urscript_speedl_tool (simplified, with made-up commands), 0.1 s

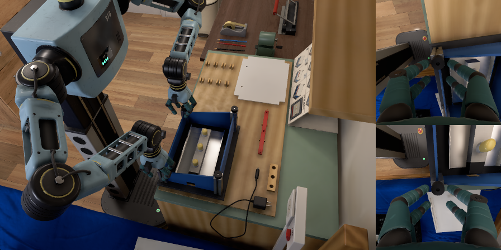R -175 873 474, 0 100 0, 95 0 -32, 32, tips 19 -24 131, 19 24 131, -19 24 131, -19 -24 131. L -99 872 742, 0 100 0, 91 0 -41, 32, tips 19 24 131, 19 -24 131, -19 -24 131, -19 24 131. Base. Camera 1793, -7 79 61, 100 9 0

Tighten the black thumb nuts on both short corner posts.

right: speedl(in_tool([0.000, 0.000, 0.000, 0.00, 0.00, 0.00]), a=5)
right: rq_move(182)
right: set_thumb([0.000, 0.000, 0.000])
right: set_index([0.000, 0.000, 0.000])
right: set_middle([0.000, 0.000, 0.000])
right: set_ring([0.000, 0.000, 0.000])
left: speedl(in_tool([0.000, 0.000, 0.000, 0.00, 0.00, 0.00]), a=5)
left: rq_move(180)
left: set_thumb([0.000, 0.000, 0.000])
left: set_index([0.000, 0.000, 0.000])
left: set_middle([0.000, 0.000, 0.000])
left: set_ring([0.000, 0.000, 0.000])
set_base([0.000, 0.000, 0.00])
